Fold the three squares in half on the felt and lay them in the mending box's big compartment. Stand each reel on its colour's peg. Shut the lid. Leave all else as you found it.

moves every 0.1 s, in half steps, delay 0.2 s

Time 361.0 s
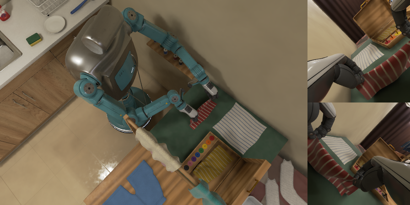C569 R545832353517598487577479440000t516542623i521555625m504556625e451798344 L577832386517598486424521562000t515456623i521443624m505444624e512790469

R476530515 L477530517502500504500
R479528516502500504500 L477528517502500504500
R479528516503500503500 L479528516503500503500
R479528516503500503500 L478528514503502503500
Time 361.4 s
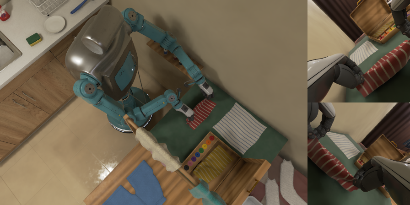C569 R541838356515598488578481440000t516542623i521555625m504556625e448801345 L572837390515598488424519562000t515456623i521443624m505444624e509794473

R477528517502500504500 L478528514502500504500
R478526519502500504500 L479528516502500504500
R479526516502500504500 L479526518503500503500
R480526513503500503500 L479526516503500503500
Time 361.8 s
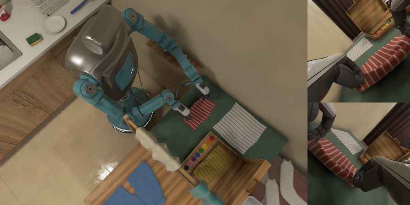C569 R535844360512599490578484440000t516542623i521555625m504556625e445804346 L567844394512599490424516563000t515456623i521443624m505444624e506797476

R480524513 L480524513
R487514510501500502500 L489516509501500502500
R495506504 L497504503
hold
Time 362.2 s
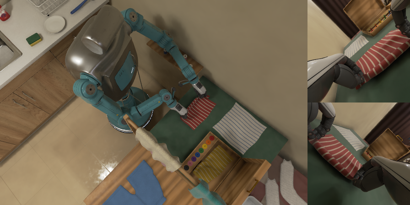C569 R532848363511599491578486439000t516542623i521555625m504556625e442806348 L564848396511599491423514563000t515456623i521443624m505445624e504799479

hold
hold
R501500502500502500500t501510496i500492497 L498502501500502500500t501491497
R499500503500504500500t500504498i500497498m500499499 L496502502t501498499i500504499m500499500
R497500503500504500500t500494500i500504500m500504500 L497502503500504500500t500508501i500497500m499495501
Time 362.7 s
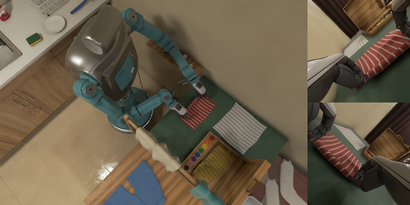C569 R532849363510599491578486439000t516542623i521555625m504556625e442806348 L563848396511599491424514563000t515456623i521443624m505445624e504799479

R496500502500504500500t499493502i500504501m500503501e504498498 Lt500510502i500497501m499496502
R498500501500504500500t499486502i500511501m500509501 L498500501500502500500t500516501i500490501m500492501
R500500500500504500500t500493501i500505500m500503500 L498498501500502500500t500507501i500496501m500497501
R498500501501504502500t500491500i500508500m500507500 L499498503501502502500t500508500i500493500m500493500
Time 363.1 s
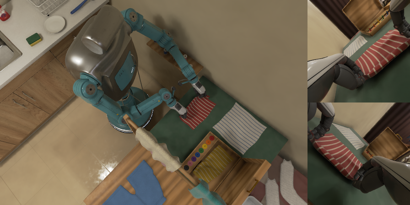C569 R531848363510599491576486437008t515536624i521559625m504560625e442806348 L563848396511599491425514565008t515464624i521441625m504440625e504799480

R498498501503502503500t500499500i500501500m500501500 L499498503502502504500t500502500i500499500m500498500
R498496501503500503500t500494500i500506500m500506500 L498496501503500503500t500507500i500494500m500493500
R500494500503500503500t500498500i500502500m500502500 L500494500503500503500t500502500i500498500m500498500
R500494500502500504500t500492500i500507500m500507500 L500494500503500503500t500506500i500493500m500493500
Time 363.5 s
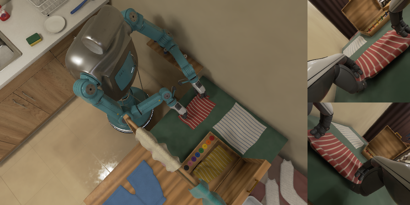C569 R531848363509599492575488435023t515528625i521566625m504566625e443806349 L562848397509599492425512566024t515473624i521434625m504434625e505798480

R501494502502500505500t500498500i500501500m500502500 L500494500504500505500t500502500i500498500m500498500
R500494500504500505500t500493500i500506500m500506500 L501492497504500505500t500507500i500493500m500494500
R502492499504500505500t500498500i500502500m500502500 L502492499504500505500t500502500i500499500m500499500
R502490499505500507500t500493500i500507500m500507500 L501492497505500507500t500507500i500494500m500494500
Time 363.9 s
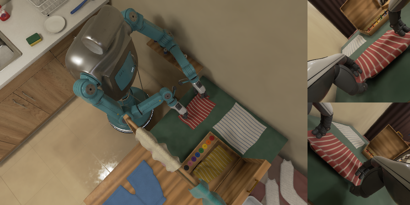C569 R531847364506600494576492435033t515523624i521571625m504571625e444805349 L562846397506600495425508566033t515477624i521429625m504429625e506797479

R504490498505500507500t500498500i500502500m500502500 L503490497505500507500t500502500i500499500m500498500
R503490497505500507500t500493500i500506500m500506500 L503490497505500507500t500507500i500493500m500493500
R503490497504500505500t500491500i500508500m500508500 L504490498505500507500t500509500i500491500m500492500
R502494499503500503500 Lt500508500i500492500
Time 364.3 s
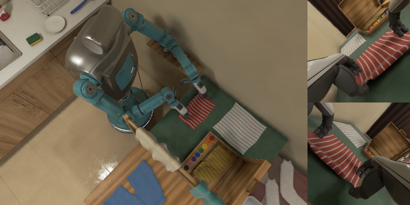C569 R531845363502600498576497435043t515518624i521576625m504576625e446804348 L563845397502600498425503566043t515482624i521424626m504424625e508795477

Lm500496500
hold
hold
R503504497501500502500 L503504497503500501500t500501500i500499500m500498500
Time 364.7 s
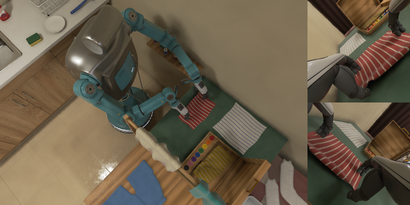C569 R531844363500600500576500435060t515509625i521584625m504584625e446803348 L563844396500600500425500566059t515490624i521416626m504416626e509794476

R506508493503502503500 L506508493503500503500t500502500i500498500
R507510495504502505500 L507510490504500505500m500498500
R505512496504502505500 L508510492504500505500t500502500i500498500m500498500
R503510497504500505500 L505510496504500505500t500502500
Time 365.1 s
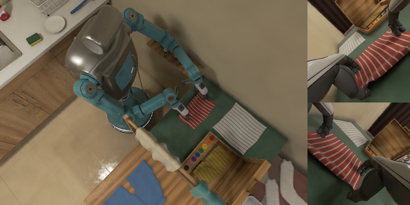C569 R532845362497600502575503434060t515509625i521584625m504584625e447803349 L564845395498600502425497566062t515492624i521414626m504414625e509793473

R503510497504500505500 L503510497504500505500
R502510499 L501510497i500499500
R500510500501502502500 L501510497501500502500
R500510500 L500510500
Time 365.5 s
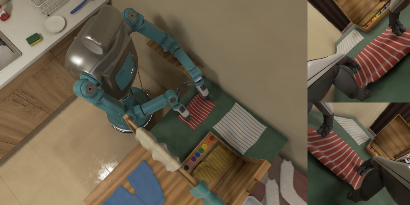C569 R533848362494600505575507434060t515509625i521584625m504584625e448802349 L564848394495600505425493566065t515494624i521413626m504413625e510792470

R500510500501500502500 L500508500
R500508500 L500508500501500502500
R500504500 L500506500
R500502500502500499500
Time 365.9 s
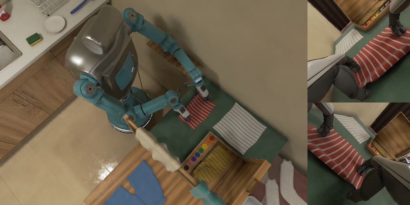C569 R533850362493600505574508434060t515509625i521584625m504584625e449802350 L564849394494600505425492566066t515494624i521413626m504413625e510793469

hold
hold
Rt501501500i500499500m500499500
Lt500495500i500502500m500502500
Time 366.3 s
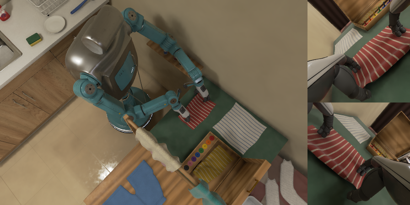C569 R533850362494600506574509434059t515510624i521584625m504584625e448802350 L564849394494600505425492566065t515493624i521413626m504413625e510792468

Rt500502500 L499502503t500498500
R499502503t500505500i500497500m500499500 L497502503t500496500
Rt500502500i500498500m500498500 L498502505t501492500i500505500m500504500
R498502505t500505500i500496500 L496502506t500499500i500501500m500501500
R498502505t500501500i500499500m500498500 L494502507t500495500i500504500m500503500
R498502505t500503500i500498500m500499500 L492500508t500502500i500501500m500501500
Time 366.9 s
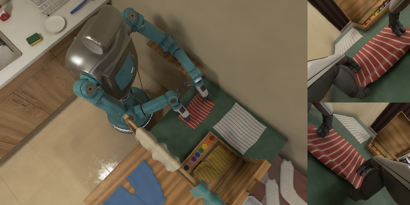C569 R532850362494600506574508434053t515514625i521581625m504583625e448802350 L564850395494600505425492566056t515487624i521416626m504416625e510793470

R498502505t500506499i500495500m500497500 L493500510t500501500i500502500m500503500
R496502506t500501500i500499500m500499500 L493502510t500496500i500503500
R496502506t500504500i500496500m500497500 L493502510t500490499i500506499m500503499
R496502506t500497500i500501500m500497500 L491500510t501484498i500509499m500505499
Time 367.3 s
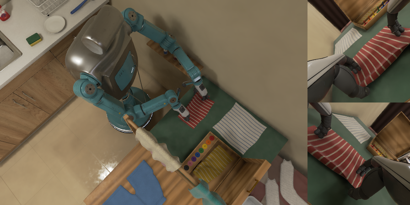C569 R532850364494600506574508434048t515517624i521578625m504582625e448803350 L562850397494600505425492566052t515485625i521419626m504418625e509794472

R496502506m501496500 L491500510t500503500i500499500m500501500
hold
hold
hold
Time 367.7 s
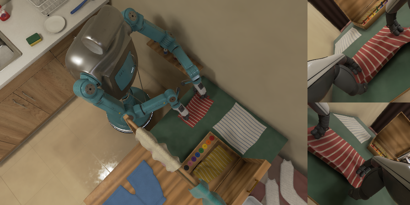C569 R531850365494600505574508434049t515515624i521579625m504579625e448803351 L561850399494600505425492566046t515482624i521421625m504420625e508795475

Lt500502500
R500500500m500499501
hold
Ri500499500
Rm499500500
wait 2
Rm500501500
R503502501t500501500m499500500 L501502502t500499500i500501500m500501500
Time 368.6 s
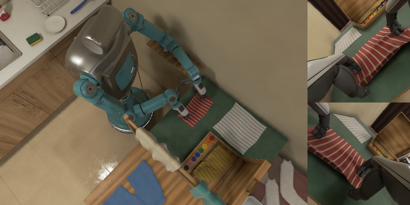C569 R531850365494600506574509434049t515515624i521579625m504578625e448803351 L561850399494600505425492566052t515486624i521420625m504420625e508795475

Rm499500500
R501502502t500502500i500499500m500499500 L502502504t500498500i500502500
R499502503t500504500i500498500 L500502504t500497500i500502500
R500502504t500501500i500499500m501499500 Lt500499500i500501500m500501500
R498502505t500502500i500498500 L497504503t500497500i500502500
